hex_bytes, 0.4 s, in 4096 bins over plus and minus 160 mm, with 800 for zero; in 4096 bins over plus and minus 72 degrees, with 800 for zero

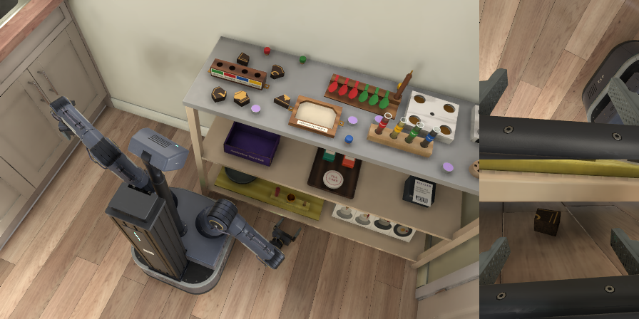R 322 1998 742, 61 10 79, 79 -19 -59, 110. L -725 1372 936, 0 100 0, 100 0 3, 110. Base. Camera 2045, 1 86 51, 100 -1 0

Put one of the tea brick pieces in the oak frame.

7F880FA347FF7C280A000800800800800800800000800800800
